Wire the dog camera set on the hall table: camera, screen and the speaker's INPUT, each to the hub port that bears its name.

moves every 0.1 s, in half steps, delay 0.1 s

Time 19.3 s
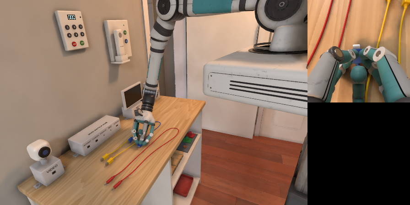C523 R468627426474576441470552580016t500486647i514495647m508509649r513483594l483491649e515487433

Rm488497496l505507497
Rl506507497
hold
R505498495
R506486493
R505476495
R502470500m491493495l508506496
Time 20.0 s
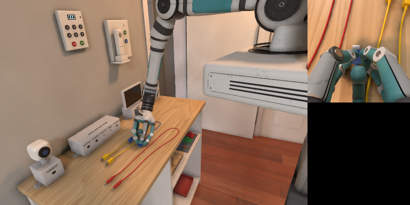C523 R469626425475576441470552580017t500486647i514495647m505513650r513483594l481492650e515484433

R502480500
R502490500m491491495
Rl507507496
Rm490491495
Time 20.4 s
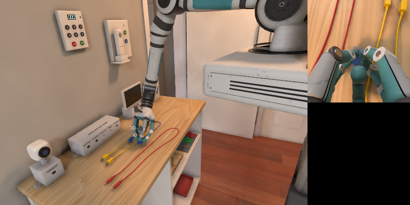C523 R469622425475576441470552580017t500486647i514495647m504513650r513483594l481492650e515482433

Rm493498497l502504497
Rm500491496l520508490
Rm502491496
Rm501490496l519508491
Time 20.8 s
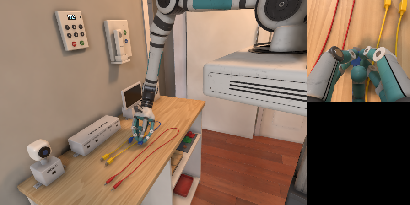C523 R469622425475576441470552580017t500486647i514495647m503514651r513483594l480492650e516482433

Rm492491494l509507495
Rm487490493l505506497
hold
hold
